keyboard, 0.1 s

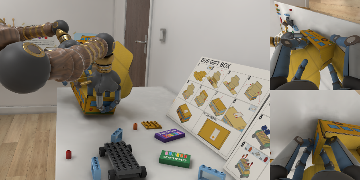R -110 329 1041, -1 94 34, 18 -33 92, 8, tips 0 -14 177, 15 4 173, 1 14 174, -11 -5 174. L -246 217 1194, 45 69 -56, -81 58 6, 116, tips 0 82 179, 56 0 179, 0 -54 179, -91 0 179. Base. Camera 371, 1 23 97, 100 -6 0

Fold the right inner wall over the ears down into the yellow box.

R> x8 L> d1 f1 s1 x4 index -1 0 0 middle 0 1 0
